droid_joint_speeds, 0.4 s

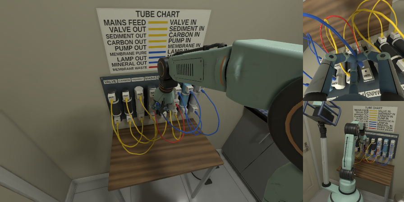R joints -11 5 96 -3 56 -30, 496 86 1172, 28 3 -96, 71 66 23, 0, tips 0 0 131, 11 10 131, -7 5 131. Torso joints 281. Base. Head -8 36. Camera 59 198 1547, 80 -11 -59, -14 -99 0

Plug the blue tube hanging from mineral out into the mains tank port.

[0.02, 0.41, -0.47, -0.03, 0.06, 0.18, 0.77, 0.000, 0.000, 0.000, 0.000, 0.000, 0.000, 0.000, 0.000, 0.000, 0.000, 0.000, 0.000, 0.000, 0.00, 0.00]
